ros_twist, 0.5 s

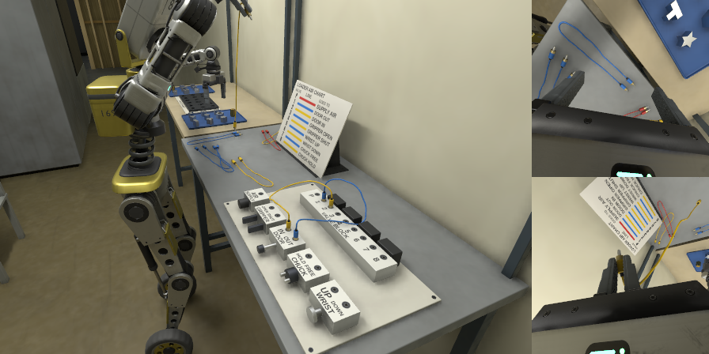R 386 53 1458, 61 19 -77, -78 28 -55, 11. L 260 440 1067, 0 0 -100, 64 77 0, 110. Base. Camera 282 -1121 1491, 12 86 -49, 99 -14 0

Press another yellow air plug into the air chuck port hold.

right_twist: {linear: {x: 0.032, y: -0.028, z: -0.002}, angular: {x: 0.00, y: 0.00, z: 0.00}}
right_gripper: {position: 0.000}
left_twist: {linear: {x: 0.000, y: 0.000, z: 0.000}, angular: {x: 0.00, y: 0.00, z: 0.00}}
left_gripper: {position: 0.110}
cmd_vel: {linear: {x: 0.000, y: 0.000}, angular: {z: 0.000}}
